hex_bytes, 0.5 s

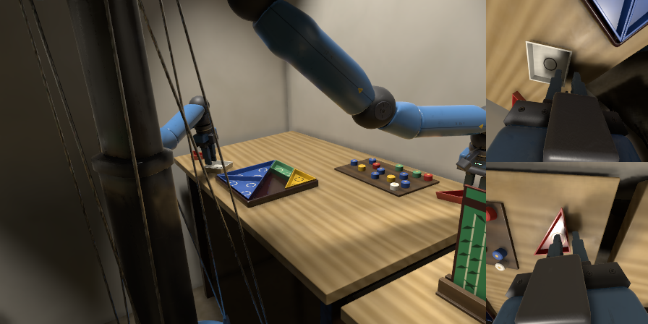R 604 452 878, 6 98 20, 66 12 -75, 22. L -169 427 1297, 6 99 10, -51 12 -85, 22. Base. Camera 485, -3 33 94, 100 9 0

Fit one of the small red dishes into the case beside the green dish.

7E580D86E800800800F6B800800800800800800C2D800800800
